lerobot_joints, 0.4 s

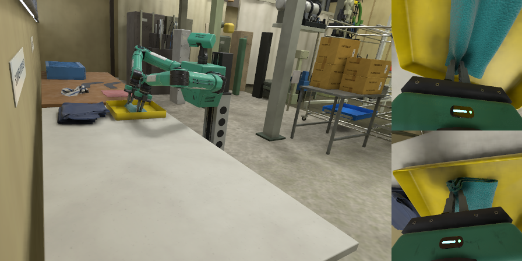R joints 114 39 -121 119 -96 62 -13, 548 -156 46, 26 4 -96, -96 -3 -26, 10. L joints 100 27 -103 113 80 -76 -1, 540 48 44, 25 -3 -97, -97 -3 -25, 10. Torso joints 521. Base. Camera 1064 1700 513, -48 -81 -32, -87 48 9
{"right_j1.pos": 114.2, "right_j2.pos": 38.9, "right_j3.pos": -121.1, "right_j4.pos": 118.5, "right_j5.pos": -95.6, "right_j6.pos": 61.9, "right_j7.pos": -13.1, "right_grip.pos": 9, "left_j1.pos": 99.6, "left_j2.pos": 26.9, "left_j3.pos": -102.9, "left_j4.pos": 113.1, "left_j5.pos": 79.6, "left_j6.pos": -76.4, "left_j7.pos": -0.6, "left_grip.pos": 9, "t1.pos": 520.9, "forward.pos": 0.0, "left.pos": 0.0, "turn_left.pos": 0.0}

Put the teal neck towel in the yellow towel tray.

{"right_j1.pos": 113.5, "right_j2.pos": 38.7, "right_j3.pos": -121.5, "right_j4.pos": 118.8, "right_j5.pos": -97.0, "right_j6.pos": 61.5, "right_j7.pos": -12.2, "right_grip.pos": 5, "left_j1.pos": 98.9, "left_j2.pos": 27.1, "left_j3.pos": -103.3, "left_j4.pos": 113.6, "left_j5.pos": 78.2, "left_j6.pos": -75.8, "left_j7.pos": 0.1, "left_grip.pos": 5, "t1.pos": 520.9, "forward.pos": 0.0, "left.pos": 0.2, "turn_left.pos": 0.0}
